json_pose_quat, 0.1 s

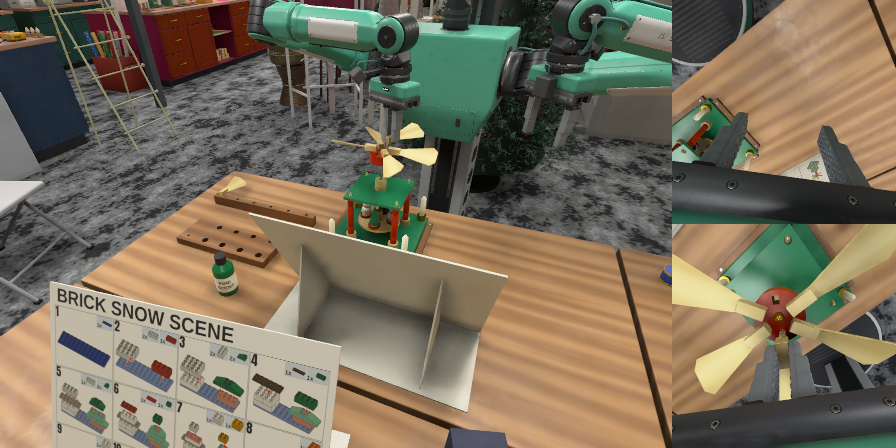R 479 11 276, 1 2 -100, -38 -93 -3, 11. L 412 311 312, 0 0 -100, 61 80 0, 70. Base. Camera 1243 337 606, -69 -44 -57, -52 85 -3
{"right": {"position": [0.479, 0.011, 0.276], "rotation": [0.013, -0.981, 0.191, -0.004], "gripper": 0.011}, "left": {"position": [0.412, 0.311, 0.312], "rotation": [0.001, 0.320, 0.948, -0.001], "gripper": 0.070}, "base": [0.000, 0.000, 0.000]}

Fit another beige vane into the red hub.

{"right": {"position": [0.479, 0.012, 0.269], "rotation": [0.015, -0.981, 0.191, -0.002], "gripper": 0.000}}
